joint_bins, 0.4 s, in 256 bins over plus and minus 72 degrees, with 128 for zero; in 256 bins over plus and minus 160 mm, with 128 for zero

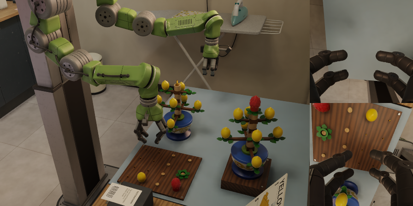R joints 8 -28 76 53 137 125 -66, 453 -244 150, -1 1 -100, -97 -25 0, 28, tips 18 -22 147, 18 22 146, -18 22 147, -18 -22 146. L joints 11 -5 69 36 137 123 -139, 532 287 171, 0 0 -100, 8 -100 0, 42, tips 18 29 131, 18 -29 131, -18 -29 131, -18 29 131. Torso joints 834. Base. Camera 887 -1132 899, -36 77 -52, 92 39 -5

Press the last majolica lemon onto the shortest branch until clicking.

147 136 114 122 139 109 113 58 128 128 128 128 128 128 128 128 128 128 128 128 128 128 128 128 128 128 128 84 128 128 128 128 128 128 128 128 128 128 128 128 128 128 128 128
